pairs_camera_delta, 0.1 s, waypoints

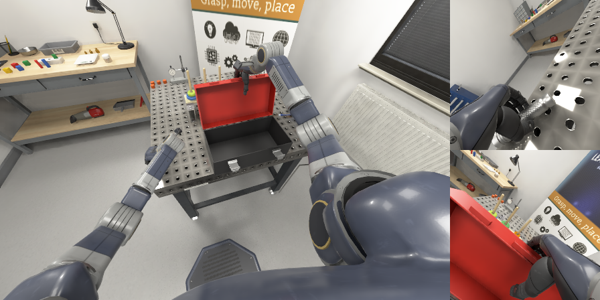R 76 -309 721, -7 47 88, -39 -82 41, 78, tips 15 0 125, 21 93 125, 4 93 125, -12 94 122, -27 95 107. L -338 54 772, -14 57 81, 96 27 -3, 23, tips 16 -28 124, 21 -66 125, 4 -66 125, -12 -65 122, -27 -63 109. Camera 677, 0 -61 -79

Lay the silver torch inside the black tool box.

R: position x=+1 y=+0 z=-1 rotation rx=+0.5 ry=+0.2 rz=+0.2 grip=-1 thumb thumb_x=-1 thumb_y=+0 thumb_z=+0 index index_x=+0 index_y=-1 index_z=+0 middle middle_x=+0 middle_y=+0 middle_z=+0 ring ring_x=+0 ring_y=+0 ring_z=+0 little little_x=-1 little_y=+0 little_z=+0 | L: position x=+6 y=-19 z=-24 rotation rx=-0.2 ry=-0.5 rz=-0.7 grip=-14 thumb thumb_x=+0 thumb_y=-29 thumb_z=-11 index index_x=-1 index_y=+18 index_z=-6 middle middle_x=+0 middle_y=+8 middle_z=-3 ring ring_x=+0 ring_y=+5 ring_z=-2 little little_x=+0 little_y=+0 little_z=+0
